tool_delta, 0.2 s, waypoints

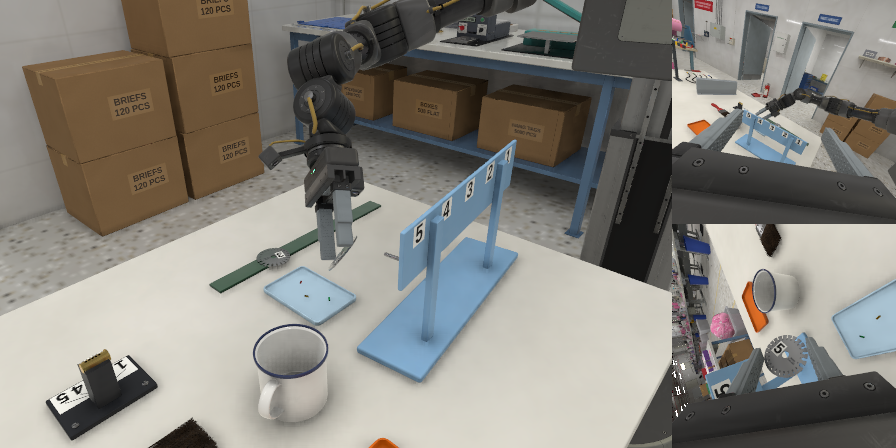R -8 360 588, 6 68 -73, -34 70 63, 59. L 506 61 539, -97 7 24, 24 -7 97, 110. Camera 496, -1 49 87, 100 2 0

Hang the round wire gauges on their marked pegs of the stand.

R495489497503497519497 L500500500
